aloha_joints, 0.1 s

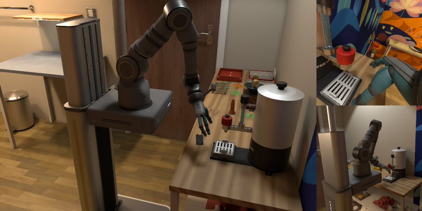R joints 5 36 37 140 90 -68 28, 370 25 113, 49 -5 -87, 1 -100 6, 81, tips 12 -16 100, 18 91 104, 3 94 103. Torso joints 578. Base. Camera 475 -962 661, -28 86 -42, 95 30 -1
[0.084, 0.620, 0.641, 2.446, 1.567, -1.195, 0.485, 1.00, 0.012, -0.016, 0.100, 0.018, 0.091, 0.104, 0.003, 0.094, 0.103, 0.578, 0.000, 0.000, 0.000]

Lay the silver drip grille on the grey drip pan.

[0.088, 0.599, 0.654, 2.462, 1.585, -1.193, 0.481, 1.00, 0.012, -0.016, 0.100, 0.018, 0.094, 0.101, 0.003, 0.094, 0.103, 0.578, 0.000, 0.000, 0.000]
